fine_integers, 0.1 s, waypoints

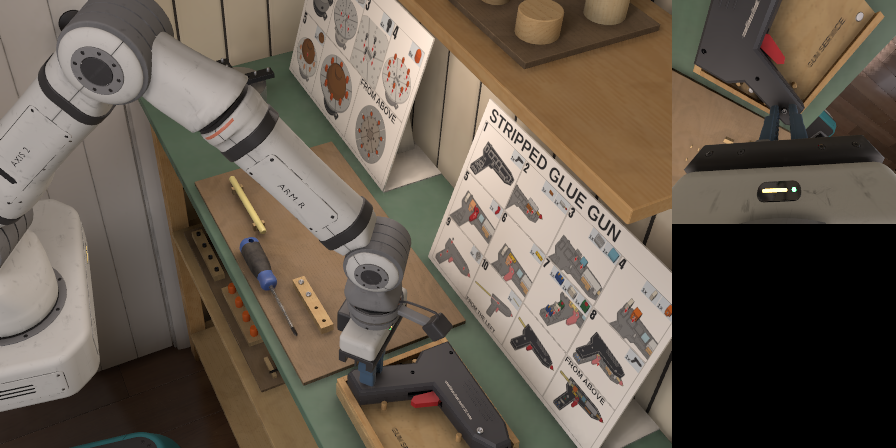R 530 -263 75, 0 0 -100, -66 -75 0, 14. Base. Camera 290 -936 1035, 20 69 -69, 96 -27 0
53015,-26302,7497,29351,-11108,-54,1367,0,0,0

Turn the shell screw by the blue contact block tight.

53079,-26330,7459,29281,-11299,-40,0,-58,2,0
